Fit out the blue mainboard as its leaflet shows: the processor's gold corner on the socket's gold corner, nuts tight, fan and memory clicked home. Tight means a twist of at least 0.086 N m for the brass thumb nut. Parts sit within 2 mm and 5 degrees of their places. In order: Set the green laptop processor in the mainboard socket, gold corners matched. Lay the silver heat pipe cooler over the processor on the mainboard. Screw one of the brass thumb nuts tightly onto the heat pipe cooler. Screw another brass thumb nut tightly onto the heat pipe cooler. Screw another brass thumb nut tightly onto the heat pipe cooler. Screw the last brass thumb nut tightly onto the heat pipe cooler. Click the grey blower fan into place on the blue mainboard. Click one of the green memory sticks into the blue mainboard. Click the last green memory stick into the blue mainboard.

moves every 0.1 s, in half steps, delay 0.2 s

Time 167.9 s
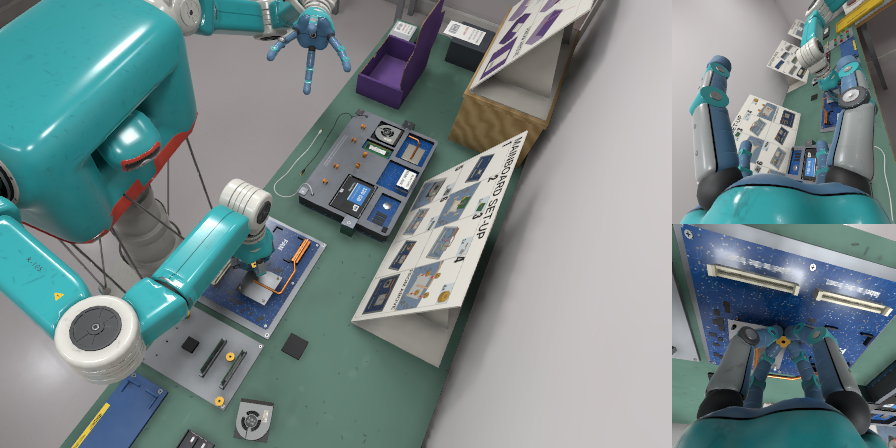C556 R473705368499600500591501542010t500489624i510500623m500512623r487500623e435644306 L499634440493507400400496507126t500573623i573500623m500427623r427500623e470678537

R497498500500616500500t500516491i480500487m499477486r522500487
R497498500500616500500t500517490i479500486m499477485r523500486
R497496500500616500500
R497496500500616500500
R497498500499616501500
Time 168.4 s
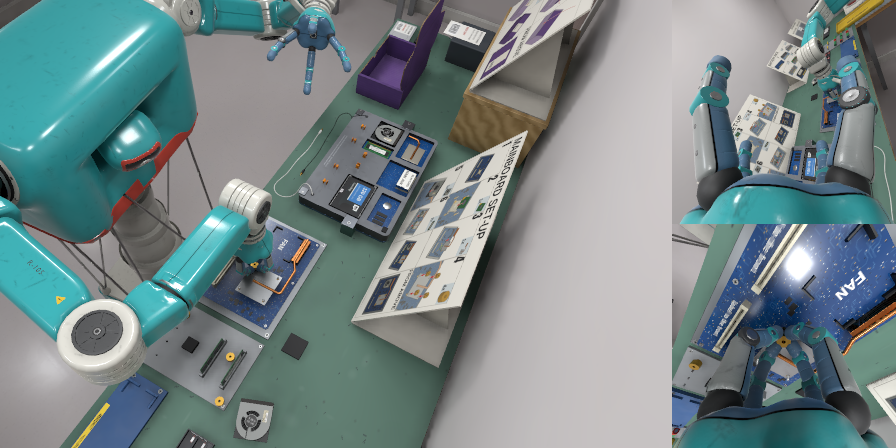C556 R473705368500600500579500439009t500489624i510500623m500512623r488500623e435647306 L499634440493507400400496507126t500573623i573500623m500427623r427500623e470678537

R494496500499616501500
R494496500500616500500
R496498501500616500500
R496498501499618501500
R494496503499616501500
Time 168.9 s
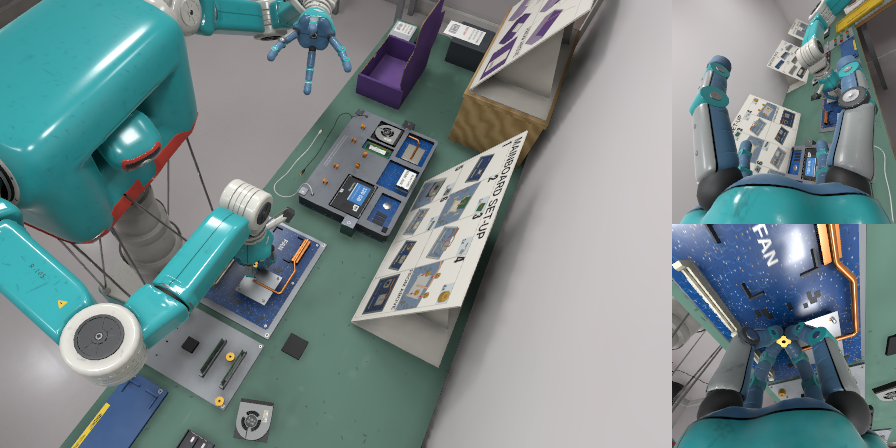C556 R473705368500600501482501402009t500489624i511500623m500512623r488500623e434649306 L499634440493507400400496507126t500573623i573500623m500427623r427500623e470678537

R494496503499616499500e496520501
R494498503499616499500
R494498503500616500500
R494498503499616501500
R494498503499616501500
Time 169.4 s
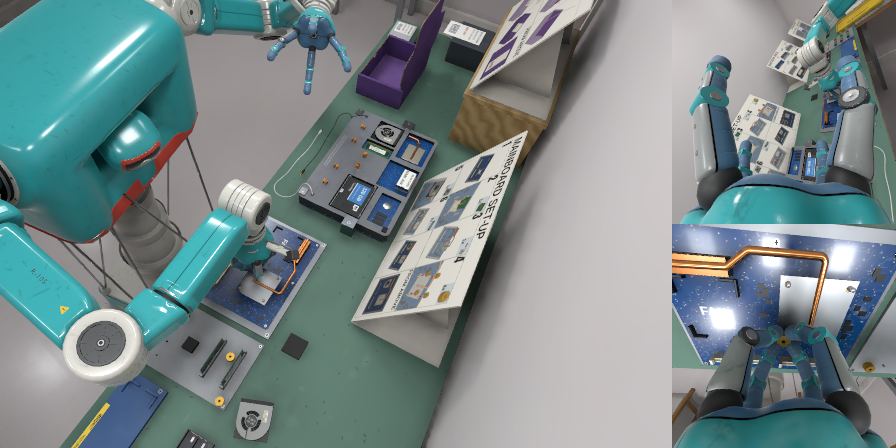C556 R473705368501600500404501472009t500489624i511500623m500512623r488500623e433654306 L499634440493507400400496507126t500573623i573500623m500427623r427500623e470677537

R496498504500614500500
R496498504500616500500
R497498503500616500500
R497498503500616500500e500500500
R497496503500616500500
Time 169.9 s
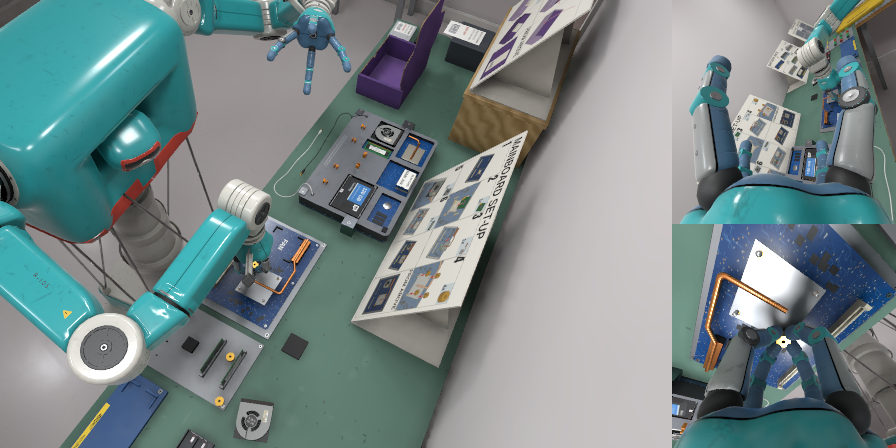C556 R473705368500600500431500572009t500489624i510500622m500511623r488500623e433658307 L499634440493507400400496507126t500573623i573500623m500427623r427500623e470678537

R497498503499608501500t500513493i484500490m500482490r517500490
R497498503500566500500t500505498i494500497m500494497r506500497
R499496501500524500500t500499500i501500500m500501500r499500500
Rt500498500i502500500m500502500r498500500
Rt500497500i503500500m500503500r498500500
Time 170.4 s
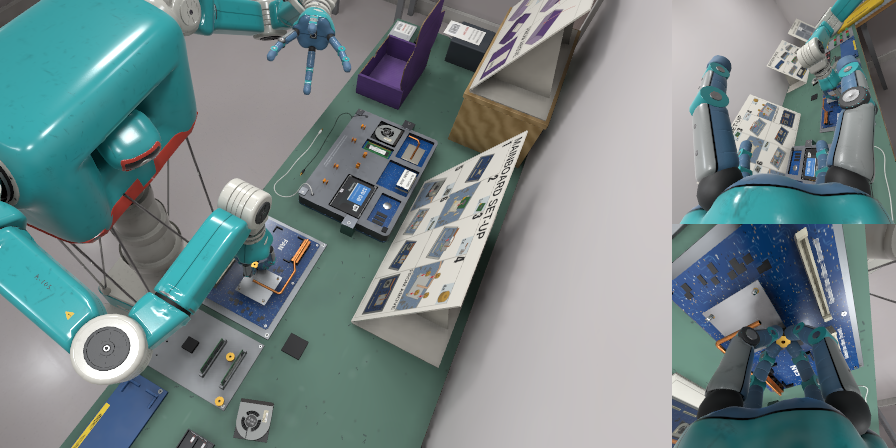C556 R473705368500600500518500598010t500489624i510500623m500512623r487500623e433660308 L499634440493507400400496507126t500573623i573500623m500427623r427500623e470678537

R497498500t500496499i504500499m500504499r497500499
Rt500492499i508500500m500507500r493500499
Rt500494499i506500500m500505500r494500499
Rt500497500r497500501
Ri502500501r499500501
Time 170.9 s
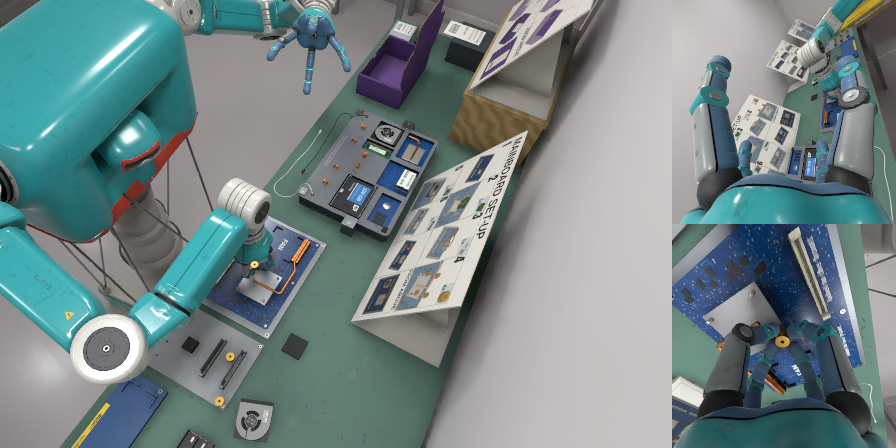C556 R473704368500600500520500598020t500483624i515500622m500516623r483500623e433660308 L499634440493507400400496507126t500573623i573500623m500427623r427500623e470678537

hold
Rr501500500
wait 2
R499494501
R499490501500492500500
R499490501500452500500
R500492500501408501500
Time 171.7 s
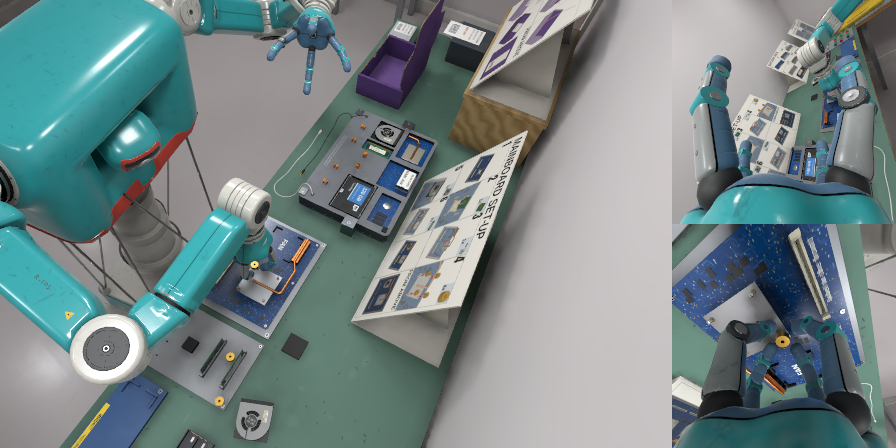C556 R473704368500600500519500598026t500480624i520500623m500520623r480500623e433660308 L499634440493507400400496507126t500573623i573500623m500427623r427500623e470678537

R500494500501388501500
R500496500501384499500
R497498500501384499500
R497496500500384500500
R499496501500384500500
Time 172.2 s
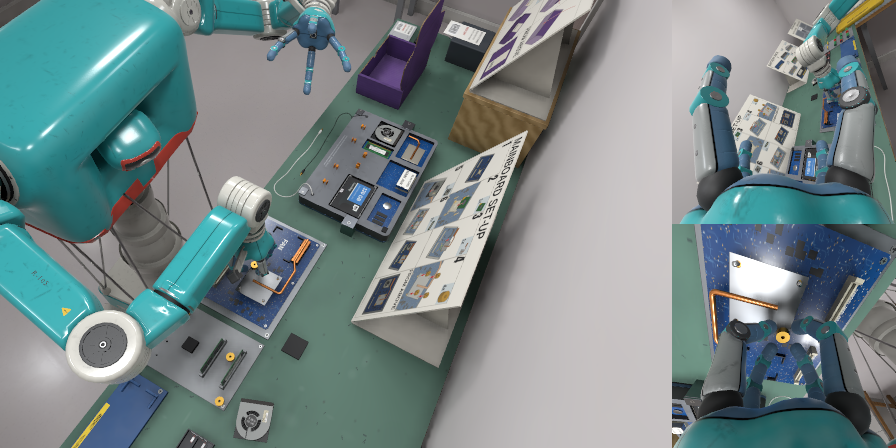C556 R473703368500600500435500576026t500480624i520500623m500520623r480500623e433656307 L499634440493507400400496507126t500573623i573500623m500427623r427500623e470678537

R500498500500384500500
R500498500503384500500
R499496501503384500500
R499496501500384500500
R499496501500384500500
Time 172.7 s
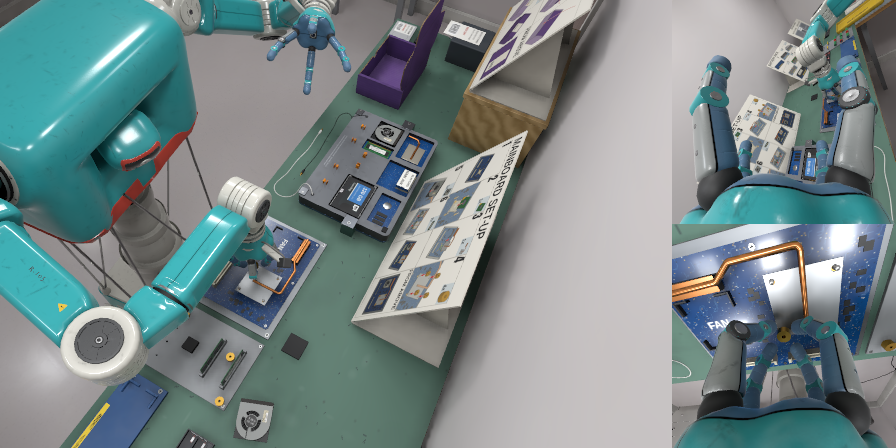C556 R473703368500600501403500477026t500480624i520500623m500520623r480500623e434652306 L499634440493507400400496507126t500573623i573500623m500427623r427500623e470678537

R500496500501384499500
R499498499501384499500
R497498500500384500500
R499498501500384500500
R500496500500384500500
